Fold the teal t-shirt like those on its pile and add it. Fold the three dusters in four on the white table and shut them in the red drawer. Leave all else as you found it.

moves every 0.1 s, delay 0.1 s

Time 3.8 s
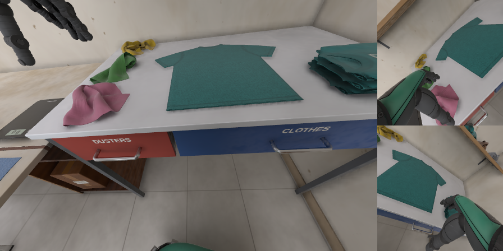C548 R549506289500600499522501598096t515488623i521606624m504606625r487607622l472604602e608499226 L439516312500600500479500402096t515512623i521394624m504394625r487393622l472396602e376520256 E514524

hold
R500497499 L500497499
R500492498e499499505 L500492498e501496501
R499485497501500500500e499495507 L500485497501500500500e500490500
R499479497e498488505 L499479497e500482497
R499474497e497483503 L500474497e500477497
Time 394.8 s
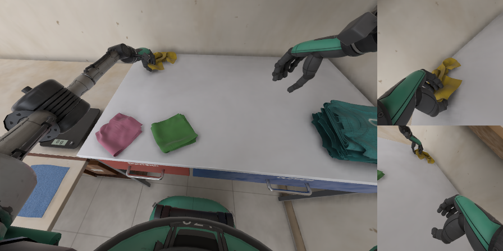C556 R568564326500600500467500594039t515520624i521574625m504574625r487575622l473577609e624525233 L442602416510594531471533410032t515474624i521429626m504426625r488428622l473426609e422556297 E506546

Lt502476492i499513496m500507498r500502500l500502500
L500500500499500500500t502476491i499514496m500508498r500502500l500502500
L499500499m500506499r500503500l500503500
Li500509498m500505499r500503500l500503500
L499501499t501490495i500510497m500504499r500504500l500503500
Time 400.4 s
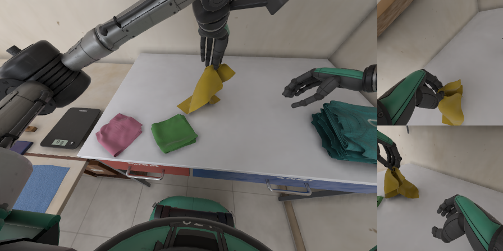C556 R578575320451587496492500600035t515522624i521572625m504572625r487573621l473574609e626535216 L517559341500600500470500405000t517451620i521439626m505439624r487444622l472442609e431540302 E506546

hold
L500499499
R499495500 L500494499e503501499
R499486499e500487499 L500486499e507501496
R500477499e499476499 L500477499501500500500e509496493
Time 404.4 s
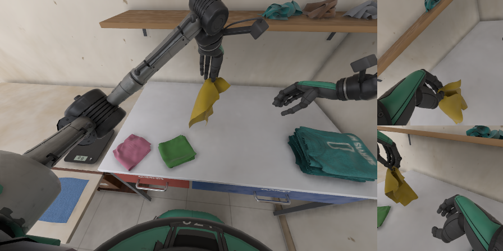C550 R579580332450587496492500600035t515522624i521572625m504572625r487573621l473574609e626539227 L518563352500600500470500405000t517451620i521439626m505439624r487444622l472442609e442558304 E506546

hold
hold
hold
hold
hold
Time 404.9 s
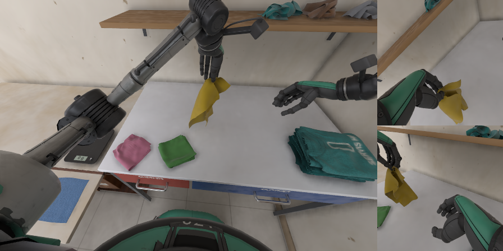C550 R579579332450587496492500600035t515522624i521572625m504572625r487573621l473574609e626539227 L518563352500600500470500405000t517451620i521439626m505439624r487444622l472442609e442558304 E506546

hold
hold
hold
hold
hold
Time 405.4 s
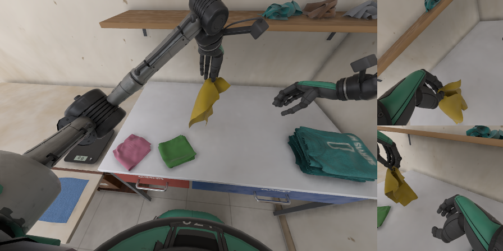C550 R579579332450587496492500600035t515522624i521572625m504572625r487573621l473574609e626539227 L518563352500600500470500405000t517451620i521439626m505439624r487444622l472442609e442558304 E506546

hold
R498498501500500501500
R488490507500502507500m500499500r500499500
R477482515501503513500m501500500l500499500
R470478519501504517500t500505499i500498500m500499500r500499500e497511518
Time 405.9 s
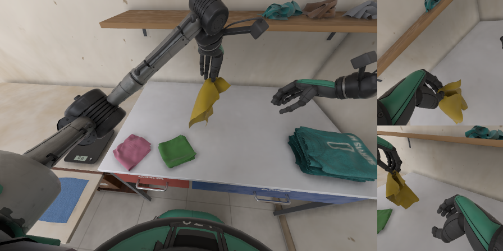C550 R576577333445584497494500600035t515522624i521572625m504572625r488572621l473574609e626539228 L518563352500600500470500405000t517451620i521439626m505439624r487444622l472442609e442558304 E506546

R470479519500504518500t500501500i500499500m500499500r500499500
R471482518500504518500t500503500i500499500
R473483517501504518500t500499500m500499500r500499500l500499500
R473486514501504518500t500503500i500498500
R474489513500504517500t500499500i500501500r500499500
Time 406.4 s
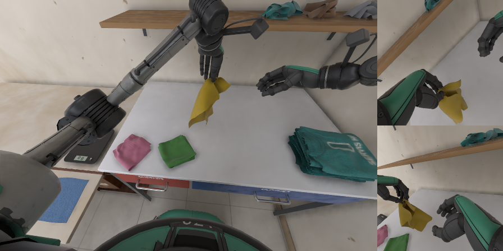C550 R561567343423563502501498600031t515524624i521570625m504571625r488571621l473573609e625544236 L518563352500600500470500405000t517451620i521439626m505439624r487444622l472442609e442558304 E506546

R475491511500504517500t500504500i500499500m500499500
R476494509500504518500t500499500i500501500m500501500l500499500
R476497507501504518500i500499500m500499500
R477498505501504517500
R478499503501503511500
